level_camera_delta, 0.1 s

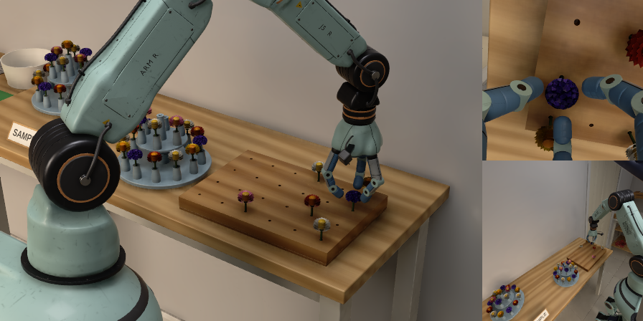R 209 788 1312, 0 100 -1, -62 1 78, 39, tips 0 -28 147, 24 14 146, -24 14 146. Base. Camera 1713, 0 48 88, 100 1 0

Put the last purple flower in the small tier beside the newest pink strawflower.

R500506500500500500491t500505500i497498500m504498500 B500500500
